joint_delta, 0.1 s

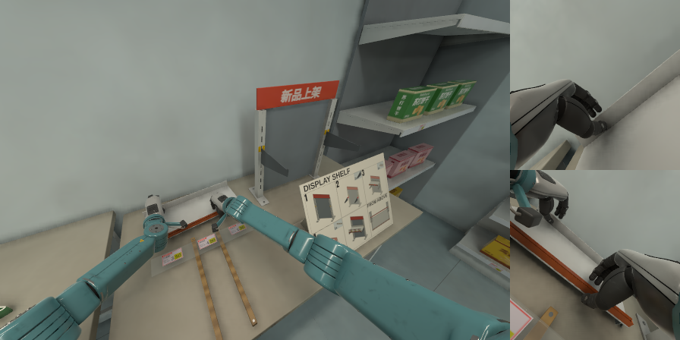R joints 57 -1 -53 51 12 -32 32, 677 35 37, 30 18 -94, 87 35 35, 30, tips 15 24 124, 21 69 125, 4 69 125. L joints 55 18 -61 47 -47 -46 111, 743 276 50, 67 23 -70, -66 -26 -71, 20, tips 15 -29 124, 21 -64 125, 4 -64 125. Torso joints 276. Base. Head -12 35. Camera 166 -18 589, 80 -17 -57, -21 -98 0

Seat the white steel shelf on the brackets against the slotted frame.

R498494500482496514500499t500500500i500499500m500500500 L501490497475485507520501t500500500i500500500m500500500 B500500500
